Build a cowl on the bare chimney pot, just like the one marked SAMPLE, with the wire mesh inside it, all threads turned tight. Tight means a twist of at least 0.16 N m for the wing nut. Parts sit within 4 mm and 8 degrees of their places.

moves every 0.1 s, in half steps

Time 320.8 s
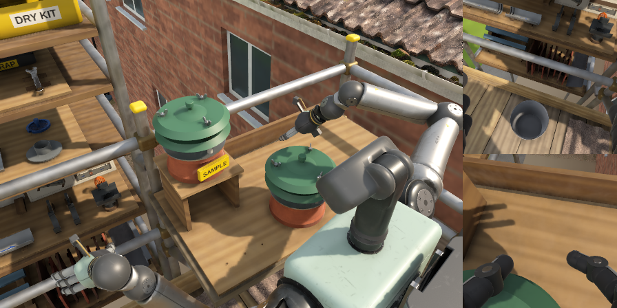C539 R546696524451575545568500574049t500466645i523600631m500533647r477601630e652653475 L400702391444564552568500574126t500576645i523426646m500426647r477426646e483738364

R501478498
R499454498
R499430496
R499416496
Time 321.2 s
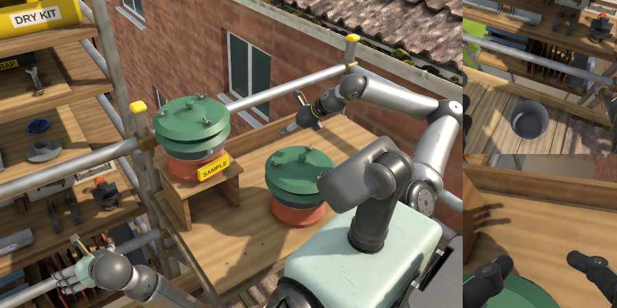C539 R546688524451574545568500574049t500466645i523600631m500533647r477601630e651649475 L400701391443564552568500574126t500576645i523426646m500426647r477426646e483738364

R499410498
R501408498
R501410498e481448495
R499412498
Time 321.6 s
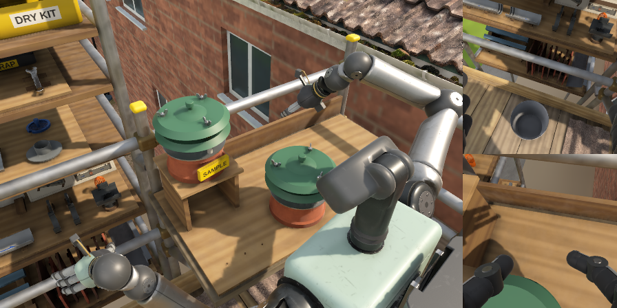C539 R546671524451574545568500574049t500466645i523600631m500533647r477601630e647640475 L400701391443564552568500574126t500576645i523426646m500426647r477426646e483738364

R499424496
R499444496
R501466498
hold
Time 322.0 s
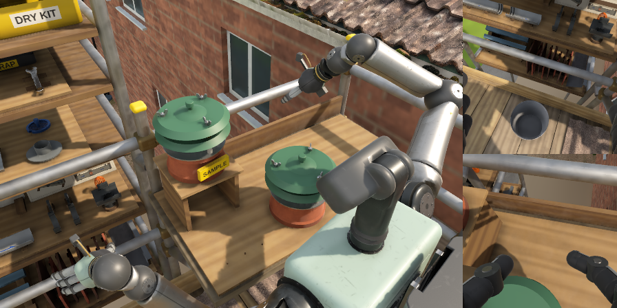C539 R546657524451575545568500574049t500466645i523600631m500533647r477601630e644633474 L400701391443564552568500574126t500576645i523426646m500426647r477426646e483738364

hold
hold
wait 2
R497498495
hold
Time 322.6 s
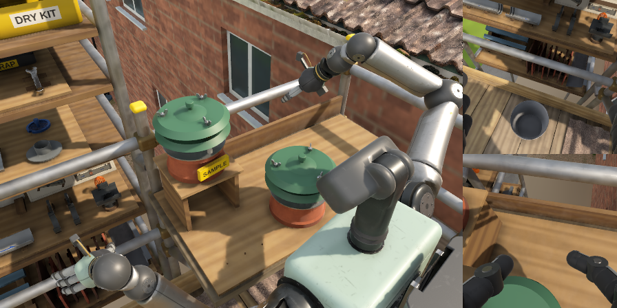C539 R546656524451575545568500573049t500466645i523600631m500533647r477601630e644633474 L400701391444564552568500574126t500576645i523426646m500426647r477426646e483738364

hold
hold
hold
hold
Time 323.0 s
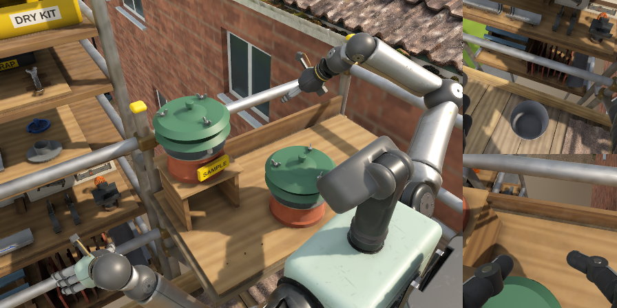C539 R545656523451575545568500573049t500466645i523600631m500533647r477601630e644633474 L400701391444564552568500574126t500576645i523426646m500426647r477426646e483738364

hold
hold
hold
hold
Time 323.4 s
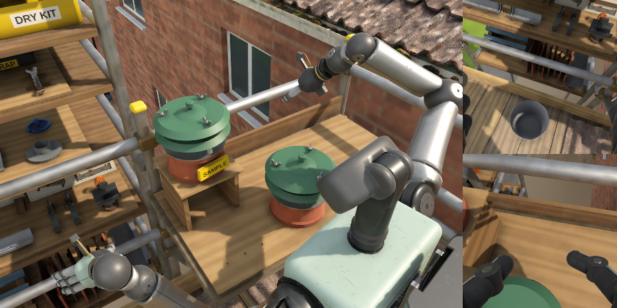C539 R545656524451575545568500573049t500466645i523600631m500533647r477601630e644633474 L400701391444564552568500574126t500576645i523426646m500426647r477426646e483738364

done
